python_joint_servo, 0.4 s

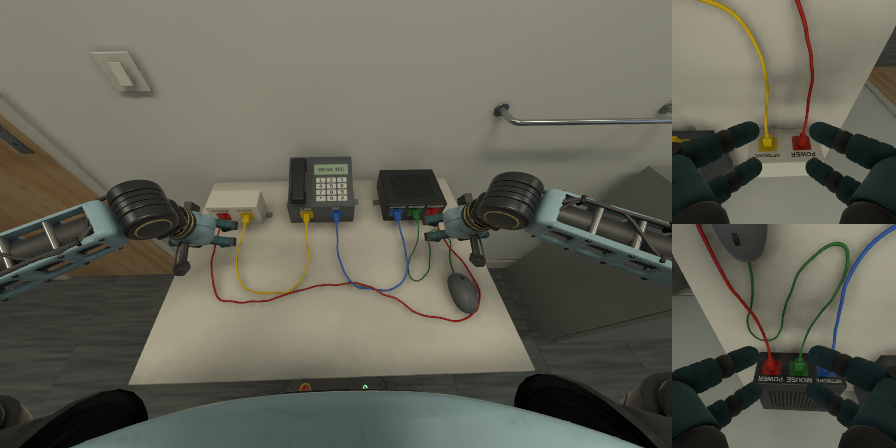R joints 64 79 -73 133 60 -76 -33, 435 -282 117, 39 -5 -92, 1 100 -5, 38, tips 19 -27 111, 19 27 112, -19 27 112, -19 -28 112. L joints 57 79 -65 134 60 -77 -34, 434 282 118, 39 5 -92, -1 100 5, 39, tips 19 28 112, 19 -27 112, -19 -27 112, -19 27 112. Torso joints 679. Base. Head -2 53. Camera 127 -2 571, 60 -2 -80, -3 -100 0
right.servo_j([1.122, 1.374, -1.276, 2.322, 1.051, -1.333, -0.582])
right.gripper.move(0.038)
right.move_thumb(0.019, -0.027, 0.111)
right.move_index(0.019, 0.027, 0.112)
right.move_middle(-0.019, 0.027, 0.112)
right.move_ring(-0.019, -0.028, 0.112)
left.servo_j([0.995, 1.373, -1.143, 2.330, 1.039, -1.350, -0.593])
left.gripper.move(0.039)
left.move_thumb(0.019, 0.028, 0.112)
left.move_index(0.019, -0.027, 0.112)
left.move_middle(-0.019, -0.027, 0.112)
left.move_ring(-0.019, 0.027, 0.112)
torso.move(0.679)
base.move(0.000, 0.000, 0.000)
head.move(-0.030, 0.925)

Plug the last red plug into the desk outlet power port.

finish()
